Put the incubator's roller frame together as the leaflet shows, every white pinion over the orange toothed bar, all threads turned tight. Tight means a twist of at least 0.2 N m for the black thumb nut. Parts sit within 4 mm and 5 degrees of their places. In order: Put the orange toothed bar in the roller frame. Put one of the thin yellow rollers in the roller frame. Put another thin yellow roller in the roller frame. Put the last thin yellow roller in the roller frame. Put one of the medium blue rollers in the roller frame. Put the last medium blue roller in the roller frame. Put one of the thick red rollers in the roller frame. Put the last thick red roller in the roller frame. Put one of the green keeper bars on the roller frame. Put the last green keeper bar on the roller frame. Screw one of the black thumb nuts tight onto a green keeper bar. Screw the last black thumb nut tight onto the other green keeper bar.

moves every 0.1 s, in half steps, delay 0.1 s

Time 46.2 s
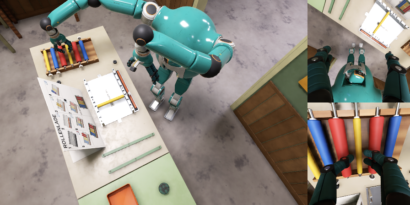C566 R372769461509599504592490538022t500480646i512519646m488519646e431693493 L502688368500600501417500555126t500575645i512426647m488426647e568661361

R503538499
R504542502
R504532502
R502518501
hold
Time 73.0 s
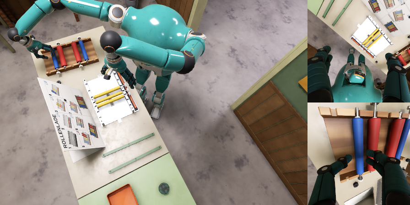C566 R346770450534593514586463536032t500475645i512524646m488524647e384691482 L475688360500600501408500540126t500575645i512426647m488426647e542660364

hold
R506520502
R513538505
R515540506
R511530505
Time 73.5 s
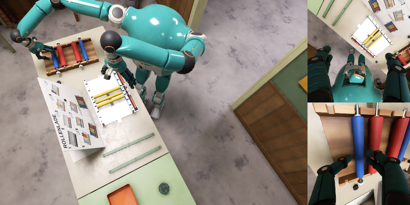C566 R348774450534593514586463536032t500475645i512524646m488524647e384692483 L475688360500600501408500540126t500575645i512426647m488426647e542660364

R507518503
hold
hold
hold
Rt500504500i500496500m500495500
hold
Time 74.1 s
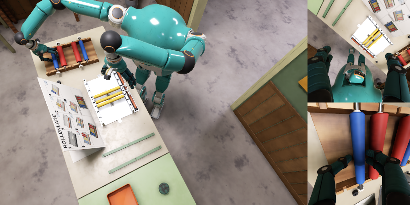C566 R349779451534593514586463536032t500475645i512524646m488524647e384693483 L475688360500600501408500540126t500575645i512426647m488426647e542660364

Rt500504500i500496500m500495500
Rt500504500i500496500m500500499
Rt500503499i500498499m500497499
Rt500510496i500492497m500491497
Rt500518493i500486495m500484495
Rt500520491i500485494m500483494
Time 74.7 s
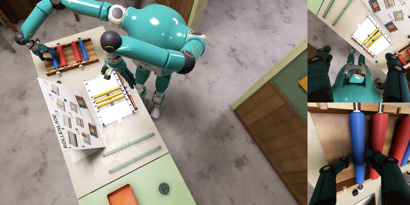C566 R349779451534593514586463536024t500479645i512520646m488520646e384693483 L475688360500600501408500540126t500575645i512426647m488426647e542660364

Ri500485495
Ri500485495m500483494
Rt500519492
hold
hold
R489472495 L529506499500494500500t500492500i500509500m500509500e533496488
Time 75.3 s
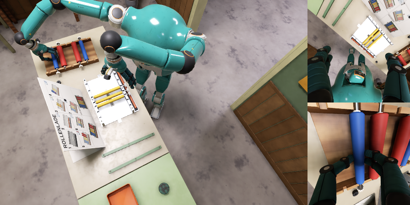C566 R349779451534593514586463536021t500481644i512520646m488519646e384693483 L475688360500600501408500540126t500575645i512426647m488426647e542660364

R483442489 L560510497500488500500t500488500i500512500m500512500e568496477
R491416475500494500500 L596514495500482500500t500489500i500511500m500511500
R513406460500484500500 L619520496502476501500t500491499i500511499m500511499
R557436446500470500500 L632524497502474501500t500493500i500511500m500511500
R600476438501460498500 L634524496500474500500t500494500i500511500m500511500
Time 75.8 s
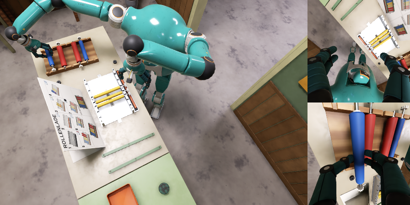C566 R349761444532593517583464543021t500481644i512520646m488519646e385689483 L497692359500600500403500525101t500561646i512442647m488442647e562661358

R618496435501456498500 L634522496501474498500t500494500i500512500m500512500
R621500434500456500500 L634522496501474498500t500493500i500512500m500512500e636516518
R624500433500454500500e500488470 L634524496503472499500t500492500i500512500m500512500e635518530
R623500434501456498500 L634522496503472499500t500492500i500512500m500512500e628524541
R622498432501456498500 L634522496501474498500t500491500i500512500m500512500e624524556
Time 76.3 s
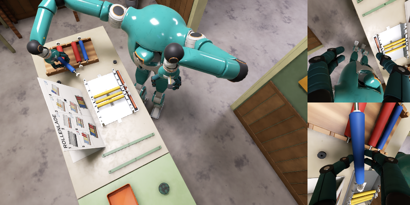C566 R381759427522593529558464573021t500481644i512520646m488519646e386686481 L533699358499600500400499501074t500550646i512460647m488460647e598666360

R619502433501456498500 L632526495501474498500t500491500i500512500m500512500
R613500426499456497500 L632524495500474500500t500491500i500511500m500511500
R610498418499454497500e513500391 L634522496500474500500t500489500i500505500m500505500
R608500413500454500500e526498376 L634522496501474498500t500488500i500504500m500504500
R603500409500456500500e538502373 L632524495501474498500t500488500
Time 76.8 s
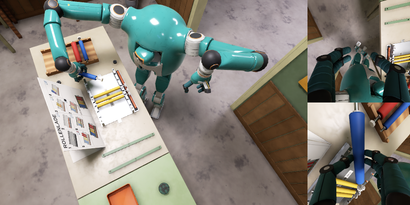C566 R412760407509593536523463590021t500481644i512520646m488519646e386685459 L568705358499600500403499477045t500536646i512474647m488474647e630674379

R599498405498456499500e551506374 L628522495499474497500t500497499i500505499m500505499
R599500405499456497500e563508377 L619522496499476497500t500489496i500511497m500511497
R599502405501456498500 L590516497501482498500t500496499i500502499m500502499
R599500403500456500500 L560510497500488500500t500488497i500506498m500506498
R597500404498456499500 L527504498t500501502i500495502m500495502
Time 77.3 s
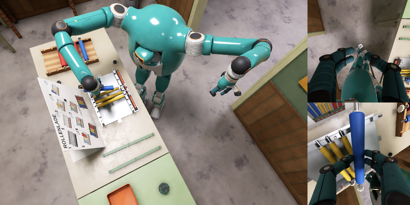C566 R438760381494593537485462591021t500481644i512520646m488519646e401687425 L598710357500600501410500457025t500524644i512481645m488481645e646681404

R592504410498458499500
R572526431498466499500 L500500500t500505502
R547548455498478499500
R523556477498490499500
R505546493 Li500499500m500499500
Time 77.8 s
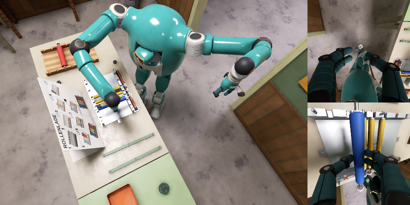C566 R458766363484593534458463583021t500481644i512520646m488519646e424694403 L600711357500600500410500456031t500525645i512477647m488477647e647681406

R498526499
hold
hold
hold
R499502502
R499506502
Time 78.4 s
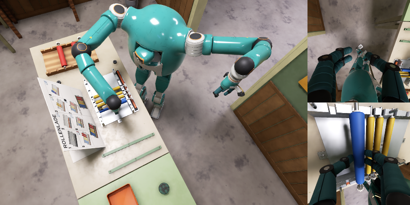C566 R458771362484593533458463583021t500481644i512520646m488519646e425697402 L600711357500600500410500456032t500525645i512476647m488476647e647681406

R499510502
R501512503
R502512501
R500512500
R500510500
